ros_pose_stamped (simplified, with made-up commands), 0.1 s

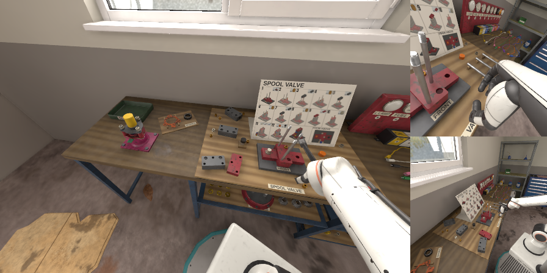R 469 2 66, 23 17 -96, 67 -74 2, 13, tips 24 42 155, 25 91 157, 9 62 105, -14 57 94, -30 55 84. Base. Camera 5 203 607, 56 40 -73, 58 -82 0
pose: {position: {x: 0.4686, y: 0.0024, z: 0.0658}, orientation: {x: -0.923, y: -0.356, z: -0.139, w: 0.041}}
gripper: {position: 0.0128}
thumb: {thumb_x: 0.0241, thumb_y: 0.0422, thumb_z: 0.1549}
index: {index_x: 0.0248, index_y: 0.0907, index_z: 0.1566}
middle: {middle_x: 0.0088, middle_y: 0.0620, middle_z: 0.1055}
ring: {ring_x: -0.0139, ring_y: 0.0572, ring_z: 0.0935}
little: {little_x: -0.0300, little_y: 0.0552, little_z: 0.0844}
base: {forward: 0.0000, left: 0.0000, turn_left: 0.000}

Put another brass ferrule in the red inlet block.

pose: {position: {x: 0.4568, y: -0.0069, z: 0.0615}, orientation: {x: -0.950, y: -0.279, z: -0.137, w: 0.028}}
gripper: {position: 0.0125}
thumb: {thumb_x: 0.0244, thumb_y: 0.0424, thumb_z: 0.1553}
index: {index_x: 0.0248, index_y: 0.0904, index_z: 0.1562}
middle: {middle_x: 0.0087, middle_y: 0.0622, middle_z: 0.1057}
ring: {ring_x: -0.0140, ring_y: 0.0573, ring_z: 0.0937}
little: {little_x: -0.0296, little_y: 0.0552, little_z: 0.0843}
base: {forward: 0.0000, left: -0.0002, turn_left: 0.000}
